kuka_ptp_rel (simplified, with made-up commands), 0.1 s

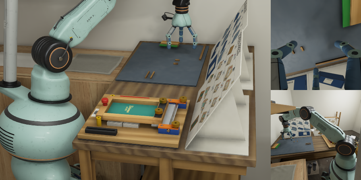R joints 8 41 57 1 73 11, 610 -84 70, -1 -1 -100, 95 -32 -1, 114, tips 0 -65 146, 56 32 147, -56 33 147. Torso joints 200. Base. Camera -911 -1355 766, 63 65 -42, 71 -70 -3

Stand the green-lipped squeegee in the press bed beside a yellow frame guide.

PTP_REL {A1 -1.99, A2 3.15, A3 -5.69, A4 -0.03, A5 2.59, A6 -6.21}
GRIP(114.2)
